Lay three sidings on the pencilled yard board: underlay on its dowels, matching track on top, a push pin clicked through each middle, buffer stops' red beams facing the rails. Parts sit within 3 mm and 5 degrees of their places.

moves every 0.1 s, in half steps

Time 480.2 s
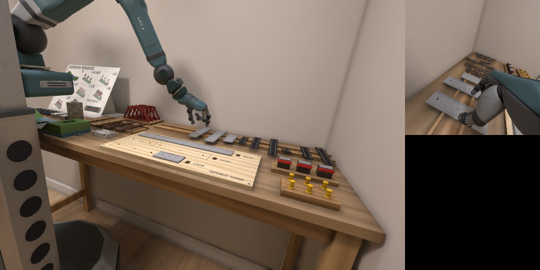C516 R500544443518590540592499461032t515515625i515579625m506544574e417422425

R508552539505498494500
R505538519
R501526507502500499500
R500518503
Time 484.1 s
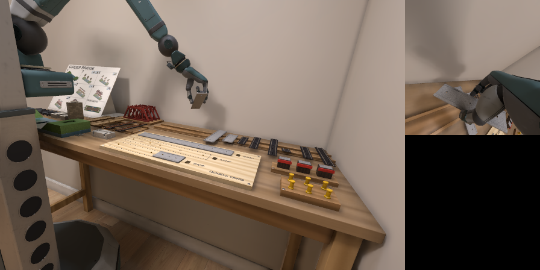C516 R497519450510599498597491525024t516519624i515573625m506544567e402408428

R500496503497496500500
hold
R500500500
hold
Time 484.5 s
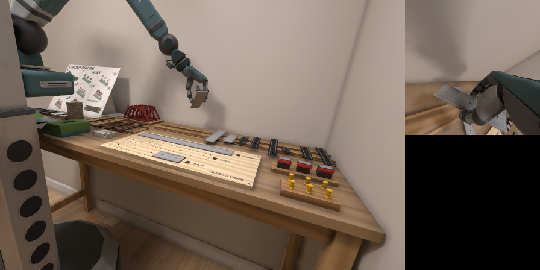C516 R497519450510599497596491526024t516519624i515573625m506544567e402408428

B496500503
B489500507
B479500514
B471499520
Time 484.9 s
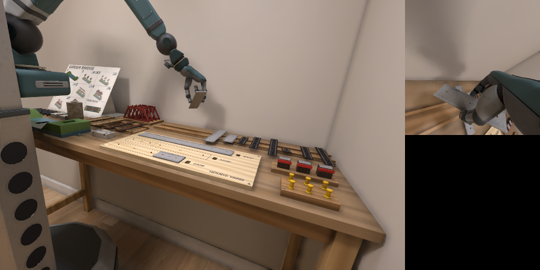C516 R494519448510599497595491529024t516519624i515573625m506544567e401408425

B463499525
R498500501 B456499529
B449499533
B443498538
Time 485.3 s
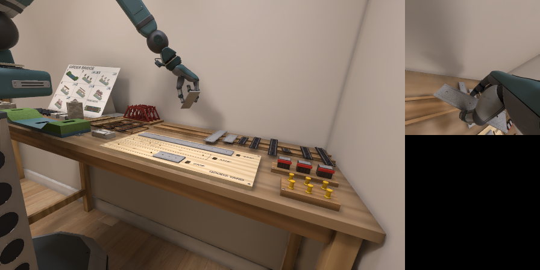C516 R486519442511599498592491537024t516519624i515573625m506544567e396408412

B438498542
B434497544
R500500500 B430497546
B427497547
